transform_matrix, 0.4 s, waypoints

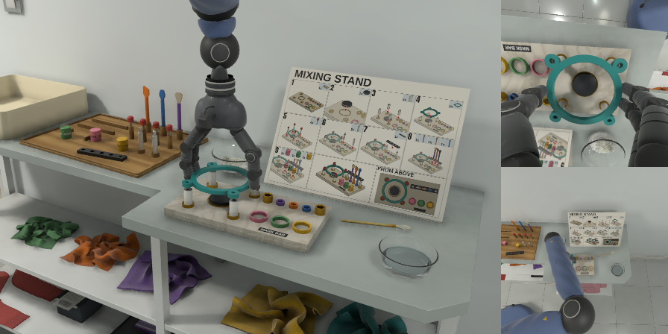R 729 -388 87, 1 -2 -100, -41 91 -2, 128, tips 0 -77 177, 15 73 178, -15 73 178. Base. Camera 133 -1138 518, 62 68 -40, 75 -66 3
matrix: -0.914 -0.406 0.011 0.729 -0.406 0.914 -0.020 -0.388 -0.002 -0.023 -1.000 0.087; gripper: 0.128; thumb: 0.000 -0.077 0.177; index: 0.015 0.073 0.178; middle: -0.015 0.073 0.178
base: 0.000 0.000 0.000

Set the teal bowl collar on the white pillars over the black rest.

matrix: -0.913 -0.407 0.012 0.729 -0.407 0.913 -0.019 -0.388 -0.003 -0.022 -1.000 0.077; gripper: 0.113; thumb: 0.000 -0.060 0.179; index: 0.015 0.060 0.179; middle: -0.015 0.059 0.180
base: 0.000 0.000 0.001
